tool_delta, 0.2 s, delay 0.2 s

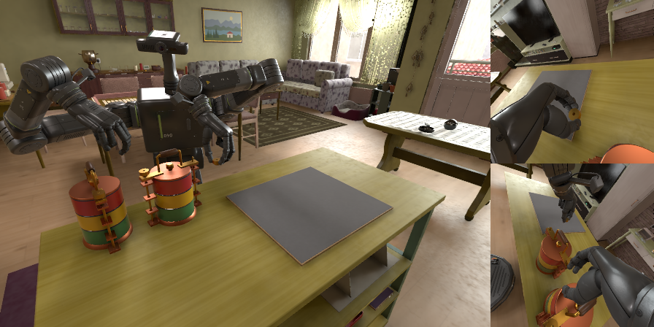R -354 261 636, 0 99 16, 98 3 -20, 34, tips 15 22 124, 24 72 125, 6 71 125, -10 40 66, -21 39 60. L -81 312 680, -6 98 -20, -96 0 28, 18, tips 15 -29 124, 23 -62 125, 6 -63 125, -10 -43 56, -22 -42 51. Base. Camera 508, 1 43 90, 100 -1 0

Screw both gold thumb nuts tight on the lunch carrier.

R496565516502505470501t500500500i500499500m500500500r500500500l501499500 L488580467499499500485t502480493i498511496m499510495r500500500l500500500 B500500500
